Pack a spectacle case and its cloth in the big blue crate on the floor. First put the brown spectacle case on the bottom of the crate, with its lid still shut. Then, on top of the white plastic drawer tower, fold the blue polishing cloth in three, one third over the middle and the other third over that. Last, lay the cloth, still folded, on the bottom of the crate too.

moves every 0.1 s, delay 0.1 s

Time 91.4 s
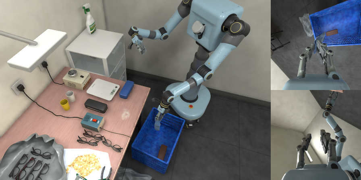C548 R511711538530517406568566533031e561728625 L541804444477595479564532570003e620725493

L499509497502494497500
L500502499
hold
hold
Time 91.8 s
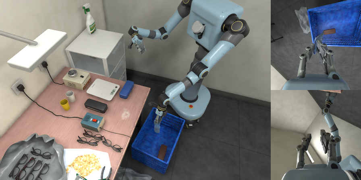C548 R511712539530518406569564534031e561728626 L540809443484596479558527577003e611716489

hold
R501500500 L500501500
R501502500 L501503500e501504501
R500506500e500507500 L500506500e503511502
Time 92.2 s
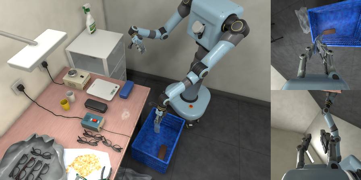C548 R511712539530518406569564534031e561728626 L540809443484596479558527577003e610715489

R500510500e500511500 L501510500e503515502
R500512500e500513501 L500513500e502517501
R501515501e500517501 L500515500e502520501
R500519500e499520501 L500519501e503525502
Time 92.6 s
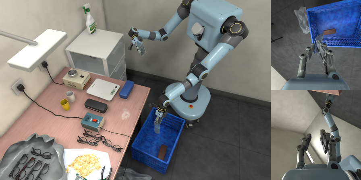C548 R511716539530518406569564534031e561732626 L540813443484596479558527577003e611721489

R500522500e500523501 L500522501e502527501
R500524500e500524501 L501525500e500525500
R500525500e501523501 L500525500e498522499
R500524500e500523501 L500523500e499523500
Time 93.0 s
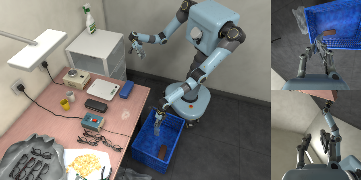C548 R511726539530518406569564534031e561742626 L541823443484596479559526577003e612732490

R501521500500500499500e500522501 L500521500e502526501
R501519500e499522501 L501520500e503527502
R500520500e499522501 L501520500e503526501
R500521501e499522501 L500520500e502525501
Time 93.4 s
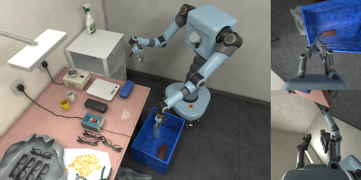C548 R511735539530518406570563534031e561751626 L541833443484596479559527577003e612742490

R500519501e499522501 L500520500e502526501
R500519500e499522501 L501520500e502526501
R501520500e499522501 L501520501e502526501
R501520500e499522501 L501519501e502526501
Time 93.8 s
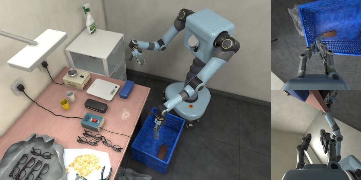C548 R511744539530518406570563534031e561761627 L541842443484596479559527577003e613753490

R500519500e498521501 L500519500500500500500e502525501
R500518500e498522501 L500519500e501525501
R500519500e498522502 L500519500e502526501
R501519500e498522502 L500519500e502526501
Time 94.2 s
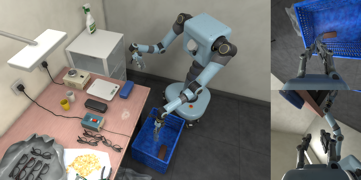C548 R511753539530518406570563534031e560770627 L541851443484596479559526577003e614765491

R501521500e499522502 L501521500e501525501
R500519500e498521502 L501519500e502525501
R500518500e498521502 L501519501e502525501
R500518500e498521502 L500519501e501524501
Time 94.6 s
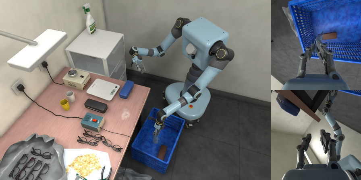C548 R511762539530518406570563534031e560780628 L541860443484596479559526577003e615776491

R500519500e498522502 L500520500e501524500
R500519500e498522502 L500519500e501525500
R501519500e498522502 L500518500e501525501
R501520501e499522502 L501520500e501525500
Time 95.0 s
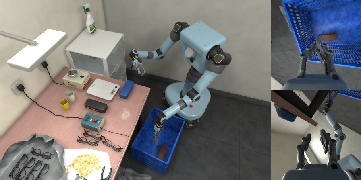C548 R511771539530518406570563534031e559789628 L541868443484596479559526577003e616786491

R500520501e498522502 L501520500e501524500
R500519500e498521502 L500519500500500500500e501524500
R501519500e498522501 L500519501e500524500
R500519500e498522502 L500519500e501525501
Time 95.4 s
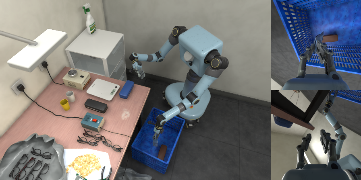C548 R511779539530518406570563534031e558798629 L541877443484596479559526577003e617797492

R500519500e497522502 L500519500e501525500
R501519500e498522502 L500519500e501525500
R501520500e498522502 L500520500e500525500
R500519500e497522502 L500520500e501525500
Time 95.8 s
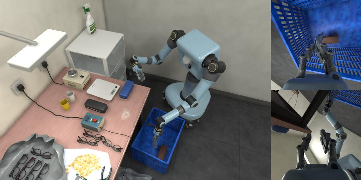C548 R511788539530518406570563534031e557808630 L541885443484597479559526577003e617808492

R500519500e497522503 L500519500e501525500
R500520500e498522503 L500519500e501525500
R500520500e497522503 L500520500e500524500
R500519500e497521503 L500520500e500524500
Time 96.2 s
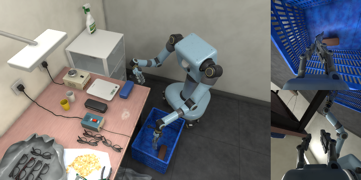C548 R511797539530518406570563534031e556817631 L541894443484596479559526577003e618819492

R501518500e497521503 L499518499e501524500
R501517500e497521504 L499517499e501525500
R500515500e495521504 L499514500e502525501
R500511500e495517504 L499510500e502521501
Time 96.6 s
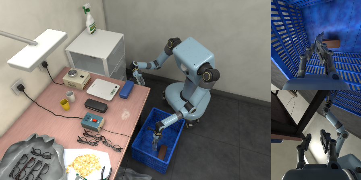C548 R511805539530518406570563534031e555827633 L541903443484597479559526577003e618830492

R500507500e497511503 L499507499e501514500
R501503500e499505502 L499504499e500506500
R501501501500500501500 L499501500500500501500
hold
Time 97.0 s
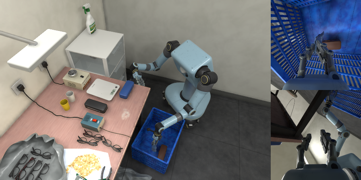C548 R511808539530518406570563534031e553832634 L540906443484596479559526577003e618836492

R500501500 L501501500
hold
hold
hold
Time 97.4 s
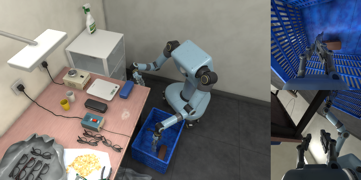C548 R511808539529518406569564534031e553832634 L540906443483596479558527577003e618836492

hold
hold
L497507501502500498500
L492515501504500496500
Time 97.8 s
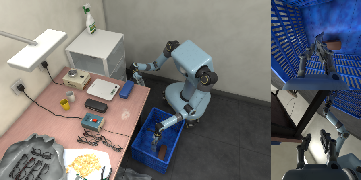C548 R511808539529518406569564534031e553832634 L540906443484596479558527577003e618836492

L487523501507500494500
L486527503508499493500
L493524508508499494500
L503519514506500496500
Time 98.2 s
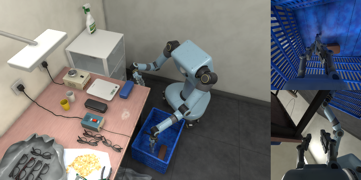C548 R511808539529518406569564534031e553832634 L535917444493599489560513579003e605829486

L511516517505500497500
L514513519503500498500
L516512520502500498500
L516514521
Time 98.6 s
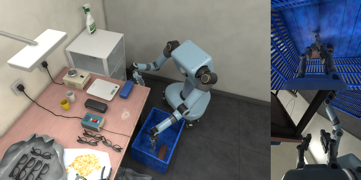C548 R511808539529518406569564534031e553832634 L540923451497600495560506580003e603828486

L516517521499500501500
L516519521498500502500
L516522520497500502500
L515525520496500503500
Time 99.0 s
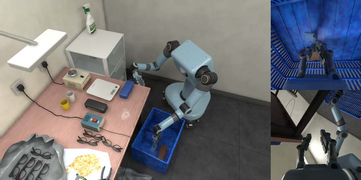C548 R511808539530518406569564534031e553832634 L546931460496600494560508580003e610833493

L515527519495500504500
L514528517495500504500
L512526515496500503500
L510523514496500503500
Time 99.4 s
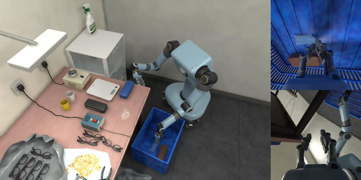C548 R511808539529518406569564534031e553832634 L552943468491599487560516579003e614836500

L507518510496500503500
L506514507497500502500
L503507504
L501502502
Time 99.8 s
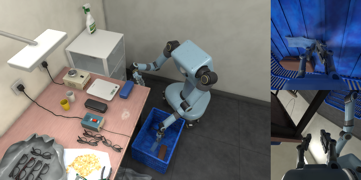C548 R511808539529518406569564534031e553832634 L556950472487598482559522578003e613836501

hold
hold
L503500503502500499515
L506499507505500497532
L509497511507500495500
